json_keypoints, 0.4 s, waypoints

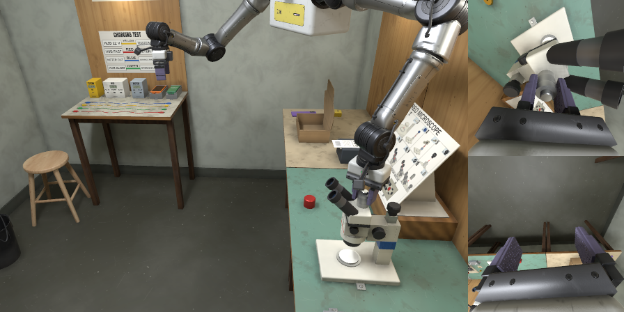R 541 -254 1204, 1 0 -100, -39 -92 -1, 94. L 219 630 1036, -1 1 -100, 38 -93 -1, 31. Base. Camera 836 1172 1587, -34 -80 -49, -91 41 -3
{"right": {"points": [539.7, -254.1, 1323.8, 563.1, -201.0, 1204.3, 519.1, -306.1, 1203.3]}, "left": {"points": [220.1, 628.7, 1155.6, 228.1, 606.2, 1035.2, 208.9, 653.3, 1035.9]}, "base": [0.0, 0.0, 0.000]}

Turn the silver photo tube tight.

{"right": {"points": [539.8, -253.8, 1323.9, 563.3, -200.6, 1204.4, 519.3, -305.8, 1203.4]}, "left": {"points": [218.7, 630.0, 1155.4, 230.8, 601.3, 1035.1, 203.8, 660.3, 1035.8]}}
